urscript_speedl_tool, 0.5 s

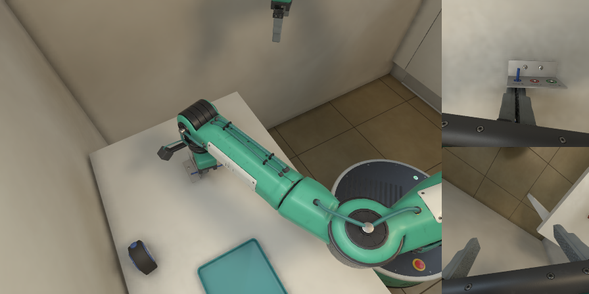R 135 487 721, 0 100 0, -31 0 -95, 110. L -95 688 383, -7 100 -2, -32 0 95, 3. Camera 718, -6 83 55, 100 7 0

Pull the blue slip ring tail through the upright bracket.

speedl(in_tool([0.000, 0.000, 0.000, 0.00, 0.00, 0.00]), a=5) # right
rq_move(0) # right
speedl(in_tool([0.001, 0.001, -0.001, 0.01, 0.00, 0.00]), a=5) # left
rq_move(223) # left
